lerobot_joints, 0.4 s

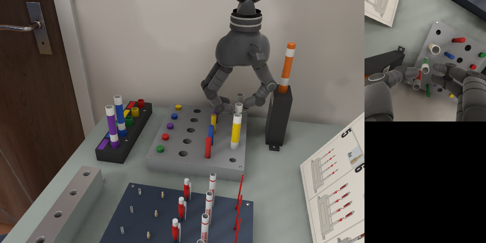R joints 116 16 -121 95 -65 22 -18, 802 -22 72, 1 0 -100, -100 -9 -1, 26, tips 0 -25 159, 15 24 160, -15 23 160. Torso joints 585. Camera 633 -598 418, 6 83 -55, 100 -8 -1
{"j1.pos": 116.0, "j2.pos": 16.4, "j3.pos": -120.9, "j4.pos": 95.1, "j5.pos": -65.1, "j6.pos": 22.1, "j7.pos": -18.1, "grip.pos": 17, "thumb_x.pos": 0.0, "thumb_y.pos": -25.3, "thumb_z.pos": 159.0, "index_x.pos": 15.2, "index_y.pos": 23.7, "index_z.pos": 160.2, "middle_x.pos": -15.2, "middle_y.pos": 22.8, "middle_z.pos": 159.6, "t1.pos": 584.7}

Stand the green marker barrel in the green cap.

{"j1.pos": 116.0, "j2.pos": 16.5, "j3.pos": -120.9, "j4.pos": 95.0, "j5.pos": -65.0, "j6.pos": 22.1, "j7.pos": -18.3, "grip.pos": 11, "thumb_x.pos": 0.0, "thumb_y.pos": -21.3, "thumb_z.pos": 159.0, "index_x.pos": 15.2, "index_y.pos": 17.7, "index_z.pos": 160.2, "middle_x.pos": -15.2, "middle_y.pos": 17.2, "middle_z.pos": 160.0, "t1.pos": 584.7}
